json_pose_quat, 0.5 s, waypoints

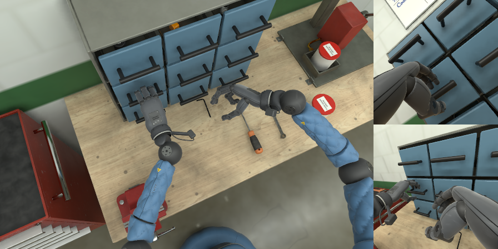R 618 -163 291, 2 72 -69, 98 11 15, 44, tips 17 16 124, 26 77 124, 6 77 124, -13 40 66. L 762 29 258, 77 0 -64, -64 0 -77, 41, tips 17 -18 123, 26 -76 124, 6 -75 124, -15 -74 121. Camera 335 108 1111, 32 -17 -93, -42 -91 2
{"right": {"position": [0.618, -0.163, 0.291], "rotation": [0.242, -0.592, -0.704, -0.307], "gripper": 0.044, "thumb": [0.017, 0.016, 0.124], "index": [0.026, 0.077, 0.124], "middle": [0.006, 0.077, 0.124], "ring": [-0.013, 0.040, 0.066]}, "left": {"position": [0.762, 0.029, 0.258], "rotation": [0.300, -0.641, 0.640, -0.300], "gripper": 0.041, "thumb": [0.017, -0.018, 0.123], "index": [0.026, -0.076, 0.124], "middle": [0.006, -0.075, 0.124], "ring": [-0.015, -0.074, 0.121]}}

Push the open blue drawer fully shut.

{"right": {"index": [0.026, 0.076, 0.124]}, "left": {"position": [0.704, 0.044, 0.293], "rotation": [0.299, -0.641, 0.640, -0.299], "gripper": 0.040, "thumb": [0.016, -0.018, 0.123], "index": [0.026, -0.075, 0.125]}}
